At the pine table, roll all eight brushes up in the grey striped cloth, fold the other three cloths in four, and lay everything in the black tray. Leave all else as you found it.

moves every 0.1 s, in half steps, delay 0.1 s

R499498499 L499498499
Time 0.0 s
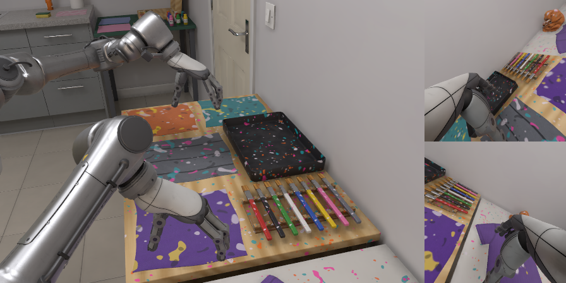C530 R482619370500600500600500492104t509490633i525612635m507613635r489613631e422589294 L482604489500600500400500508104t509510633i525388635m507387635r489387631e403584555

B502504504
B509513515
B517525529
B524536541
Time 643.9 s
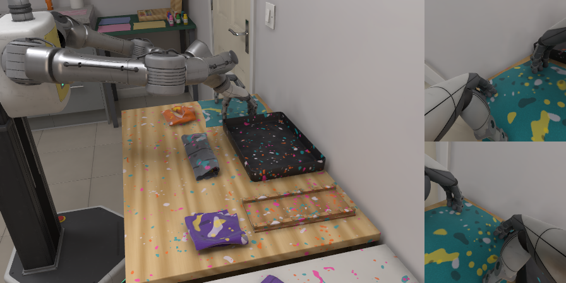C530 R516651569498599515598499522087t510499634i525602636m506602636r488603632e463576476 L510651606505599485402502479087t510500634i525398636m507397635r488397632e411612662

R499504501 L499502499
R499506501
R497506500m500501500 L499502499
Rt500502500m500499500r500498500
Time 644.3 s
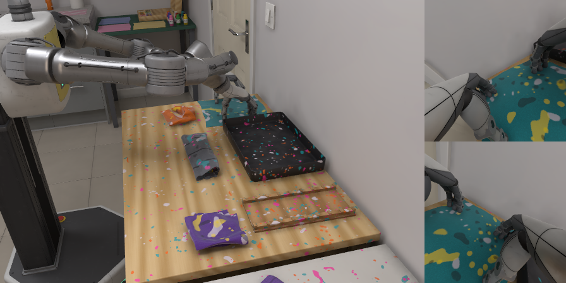C530 R516651569498599515598498522087t510499634i525602636m506602635r488603632e463576476 L510651606505599485402502479087t510500634i525398636m507397635r488397632e411612662

Rt500506500i499497500m500498500r500495500
Rt500506500m500497500 L499504499t500500499
Rt500505500r500496500
Rt500503500i500499500m500496500r500497500
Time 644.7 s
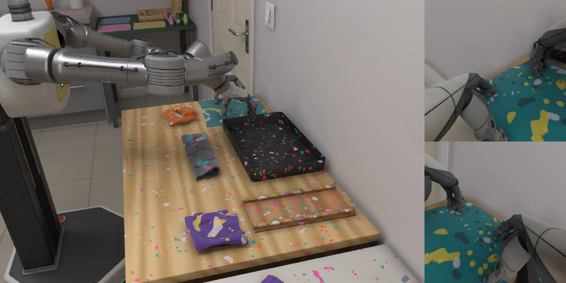C530 R516651569498599515598498522083t511502634i525600636m506602635r488599632e463576476 L510651606505599485402502479087t510501634i525398636m507397635r488397632e411612662

Rt500502500r500497500 L499502499m499500500
Rt500501500r500497500
hold
Lm500500501
Rt500503501i500499500m500497501 Lt501496501i500501500m500502501r500501500
R496506498t500505501i500497500 L497502500t500497501i500499500m500501501r500504500
Rt500507500i500496500m500496500 L494502500t500492501i500502500m500502500r500506500
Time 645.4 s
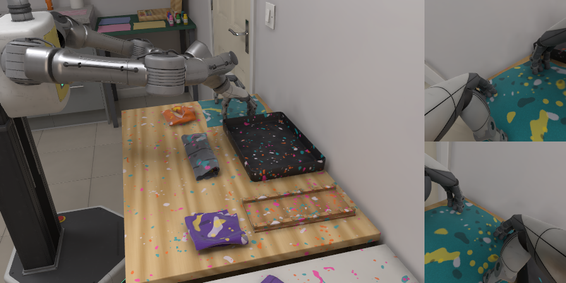C530 R516651569498599515598498522080t511502634i524599636m507599635r488594632e463576476 L510651606506599485402502479085t510500634i525398636m506398635r488397632e411613662

R494506497t500512500i500495500m500495500 L493504498t500488501i500505501m500504500
R494504497t500512500i500495500m500495500r500499500 Lt500485501i499507501m500505500
R494504497t500513500i500494500m500494500r500497500 L496504498t500487500i499506500m500504500
R496506498501500499500t500511499i500494500m500493500r500495500 L494504500t500489500i500504500m500503500r500502500
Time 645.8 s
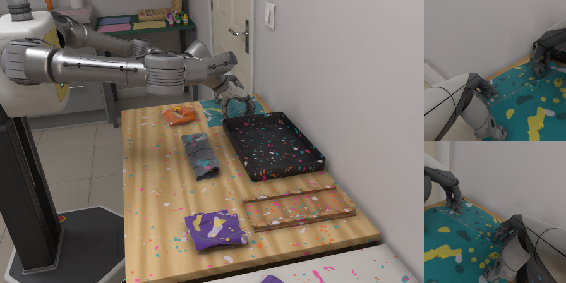C530 R515651569498599515598499522067t512511634i524592636m507595635r488594632e463576476 L509651605505599485402502479073t512491635i525403636m506401635r488403632e411613662

R494506500t500507499m500494500r500494500 L494504500t500491499i500504500m500504500r500503500
R494506500t500504499i500497499m500495500r500494500 L494504500t500491499i500506500m500507500r500506500
R494504497t499500500i500500499m500498500r500498500 L494504500t500491498i500506499m500507499r500506500
R494504497t499497501i500501500r500501500 L493504498t500492499i500507499m500508500r500507500
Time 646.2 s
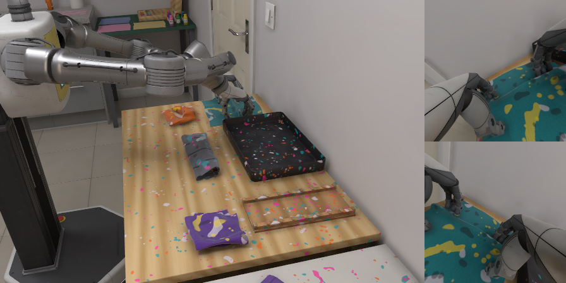C530 R514651568498599516598498522054t513518633i524587635m507589635r488587632e463576475 L508651605505599485402502479057t513481634i524410636m507405635r488407632e411613663

R493504498t499494501i500503501m500501501r500504500 L493504498500498500500t500495499i500505499m500508500r500507500
R493504498t499495501i500501501m500500501r500502500 L493502498t499498500r500506500
R493504498t499494500 L493504498500500500500t499502500i500501500m500504500r500503500
R492506500500500497500t500498500m500498500r500498500 L493504498t499506501i500499500r500499500
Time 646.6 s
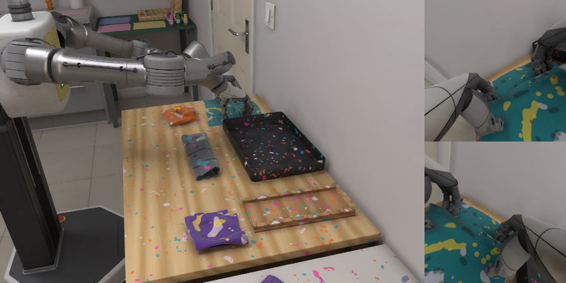C530 R514651568498599516598498522057t513516634i524589636m507590635r488589632e463576475 L507651605506599485403502478045t514476633i524416635m507412635r488415632e410613663

R492506500t500501500m500499500r500496500 L493504498500500500500t498509501i501498500
R492506497t500507500i500498500m500499500r500495500 L493504498t499507501i501500500m500503500r500499500
R493504498t501511499i500495499m500498500 L494504500t499507501
R494506500t501513498i500493499m500496499 L494504500t499503500r500502500
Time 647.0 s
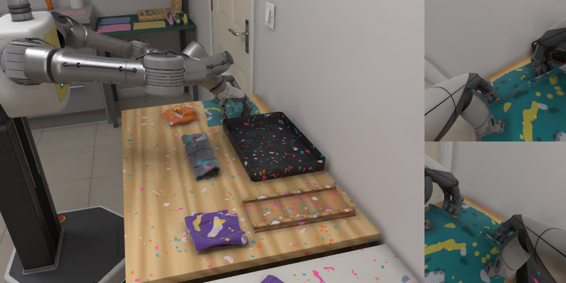C530 R513651568499599516598497522053t513519634i524588636m507588635r488585632e463576474 L507651605506599485402503478049t514479634i525415635m507415635r488414632e410614663

R496506498t501512498i500493499m500495499r500497500 L493504498t500501500m500500501r500503500
R493504498t500509499i500494500m500494500r500496500 L493504498t500495500i499503500m500501500r500505500
Rt500506499i500495499m499494500r500495500 L492504500t500491499i499505500m500502500
R493504498t499504499i500496499m499495500r500495500 L492504500t501488498i499507499m500504499r500503500
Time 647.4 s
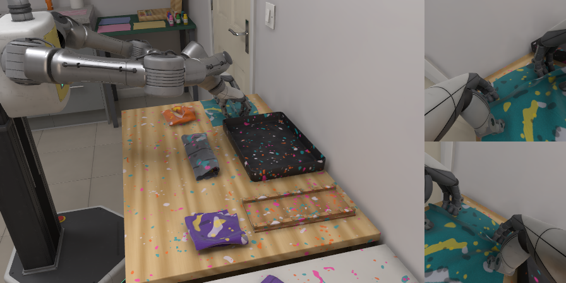C530 R512651568500599516598497522033t516532632i524579635m507583634r488582632e463576474 L506651605506599485402503478046t514478634i525417635m507415635r488418632e409614663

R493504498500500500500t499502500i500497500m500495500r500495500 L494504500t501489498i500506499m500505499r500503500
R493506498t499501500 L494502500t500492499i500505500m500505500r500504500
R493506498t499501500i500498500r500497500 L493502498499500499500t499495500i500504500m500505500
R492504497t499502500i500497500m500497501r500496500 L493502498t499499500i500502500r500505500
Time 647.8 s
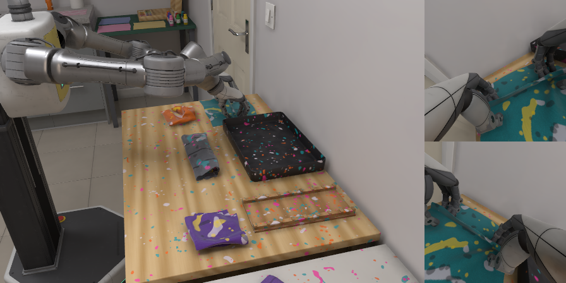C530 R511651568501599516597496522026t516534632i524576635m507578634r489577631e463576473 L505651604506599485402503478028t516466632i524424635m507420634r488421632e409614664

R492506497t499502500 L493504498500500500500t499497500i500504500m500504500r500505500
R492506497t499503500i500498500 L493504498t499500500i500502500
R492506497t500504499i500497499m500497500r500498500 L493504498t499496500i500503500m500503500r500504500
R492506497500500500500t500505499i500497499m500496500r500498500 L493504498t499499500m500503500r500504500
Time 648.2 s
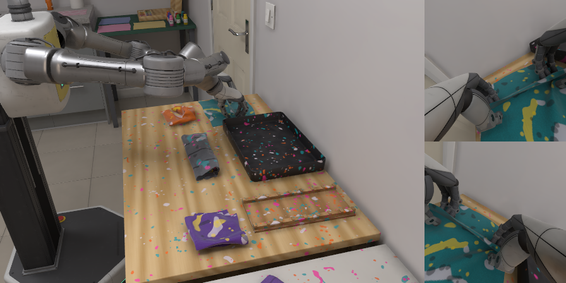C530 R510651568501599516597496522022t516537632i524573635m507576634r489573631e463576473 L504651604507599486402504478022t516464632i524428635m507423634r489426632e408615664

R493506498t499504499i500497500r500498500 L493504498500498500500t500496499i500503499m500504500
R493506498t499503499i500498500r500498500 Lt499499500i500502500r500504500
R493506498t499503500i500498500m499498500r500497500 L493504498t499496499i500503500m500503500
R492506497t499503500i500498500m499498500 L492504500t499500500i500501500
